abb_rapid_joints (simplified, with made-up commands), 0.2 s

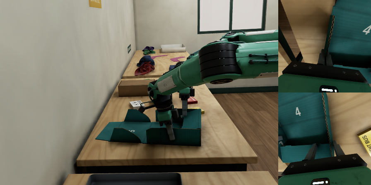R joints 85 29 -101 88 94 -68 50, 623 -90 866, -3 20 -98, 11 -97 -20, 56. L joints 91 24 -114 76 109 -72 52, 636 136 840, -20 -6 -98, 10 -99 4, 3. Torso joints 630. Base. Camera 403 1151 1316, 33 -91 -26, -94 -33 -5
T_ROB_R: MoveAbsJ [85.2,29.5,-100.7,88.0,93.8,-68.0,50.5], v10, fine, tool0;
T_ROB_R: g_MoveTo 55.6;
T_ROB_L: MoveAbsJ [90.9,24.2,-114.4,75.9,108.7,-72.3,51.6], v10, fine, tool0;
T_ROB_L: g_MoveTo 2.6;
Set_torso [630.0];
Set_base [0.0,0.0,0.0];

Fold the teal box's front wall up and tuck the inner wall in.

T_ROB_R: MoveAbsJ [86.1,26.7,-103.4,88.1,90.2,-70.6,54.7], v80, fine, tool0;
T_ROB_R: g_MoveTo 52.6;
T_ROB_L: MoveAbsJ [89.9,24.1,-114.6,75.3,108.6,-71.8,50.6], v30, fine, tool0;
T_ROB_L: g_MoveTo 0.0;
Set_torso [629.0];
